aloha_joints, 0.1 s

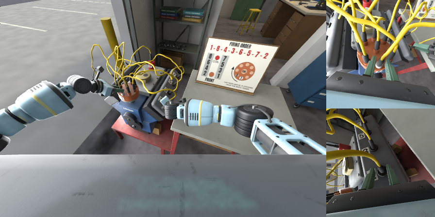R joints 75 15 -98 81 8 -61 145, 598 -29 870, 81 7 -59, -43 -62 -66, 32. L joints 70 54 -67 91 80 -39 -11, 603 257 978, 58 -49 -65, -65 -76 -1, 26. Torso joints 501. Base. Head 0 52. Camera 112 0 1418, 62 0 -79, 0 -100 0
[1.220, 0.939, -1.161, 1.586, 1.389, -0.673, -0.196, 0.24, 1.317, 0.261, -1.702, 1.417, 0.148, -1.073, 2.533, 0.29, 0.501, 0.000, 0.000, 0.000, -0.001, 0.906]

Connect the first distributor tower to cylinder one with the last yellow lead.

[1.246, 0.987, -1.181, 1.636, 1.409, -0.678, -0.178, 0.24, 1.347, 0.322, -1.712, 1.574, 0.164, -1.167, 2.528, 0.29, 0.501, 0.000, 0.000, 0.000, 0.000, 0.907]
